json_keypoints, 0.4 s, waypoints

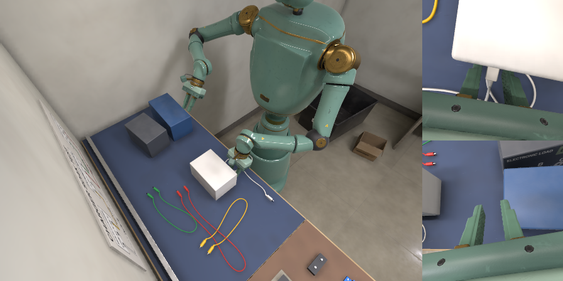R 483 -213 1009, 63 11 -77, 17 -98 0, 24. L 484 152 845, 30 0 -95, 2 -100 0, 29. Base. Camera 891 546 1778, -37 -51 -77, -79 62 -3
{"right": {"points": [407.5, -226.4, 1101.3, 478.7, -191.2, 1008.6, 486.4, -234.8, 1008.5]}, "left": {"points": [447.9, 151.8, 959.4, 484.9, 127.7, 845.1, 483.7, 176.6, 844.9]}, "base": [0.0, 0.0, 0.000]}

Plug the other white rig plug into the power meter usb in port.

{"right": {"points": [407.4, -226.4, 1101.3, 478.6, -191.1, 1008.7, 486.2, -234.8, 1008.5]}, "left": {"points": [445.7, 150.6, 970.0, 482.7, 126.3, 855.7, 481.5, 176.1, 855.5]}, "base": [0.2, 0.0, 0.000]}
